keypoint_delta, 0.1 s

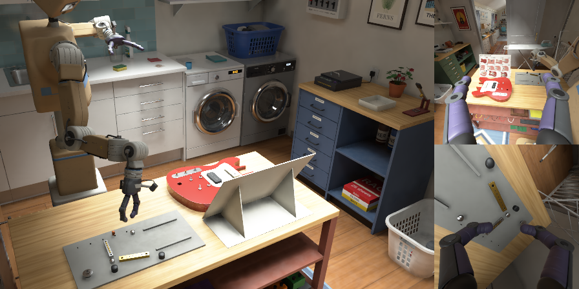R -275 833 1051, -9 92 -39, -18 -40 -90, 44, tips 0 -31 130, 0 30 130. L -394 435 1753, 61 21 -76, -78 0 -62, 126, tips 0 75 146, 0 -74 147. Base. Camera 979, 1 46 89, 100 -3 0

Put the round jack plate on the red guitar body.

R496486474497499509475509522t500500500i500500500 L500500500500500500500500500 B500500500
